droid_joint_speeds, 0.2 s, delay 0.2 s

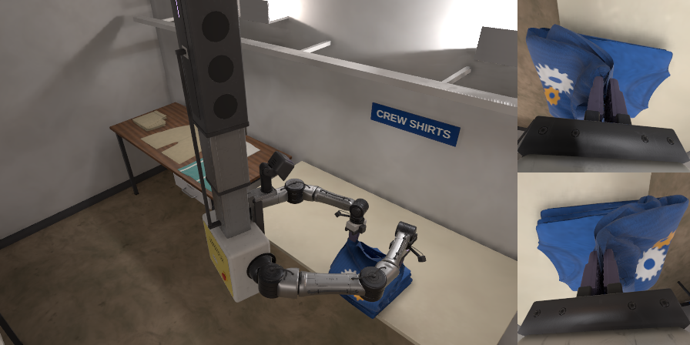R joints 86 36 -82 65 86 -101 -80, 640 -305 207, -13 -4 -99, -94 -32 13, 5. L joints 91 -1 -91 61 98 -91 -16, 576 -79 208, -12 -3 -99, 97 21 -13, 6. Torso joints 319. Base. Camera -387 -1112 1529, 35 75 -55, 88 -46 -7

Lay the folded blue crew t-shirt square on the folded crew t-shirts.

[-0.04, -0.19, -0.01, -0.34, -0.07, 0.10, -0.11, 0.96, -0.06, -0.07, -0.05, -0.26, -0.08, 0.05, -0.19, 0.94, -0.001, 0.000, 0.000, 0.00]
